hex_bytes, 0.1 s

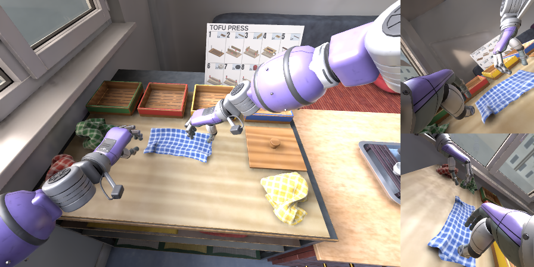R 1 471 378, -6 100 3, -95 -7 30, 45, tips 15 17 124, 21 77 125, 4 77 125, -13 77 122. L -201 441 330, 14 82 56, -19 57 -80, 20, tips 15 -29 124, 21 -64 125, 4 -64 125, -13 -65 122. Base. Head 0 50. Camera 539, 0 77 64, 100 0 0

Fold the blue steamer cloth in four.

7EA8098488477FD789867800800800800800800800800800800800800800800800800800800CA8800800800800800800800800800800800800800800800800800
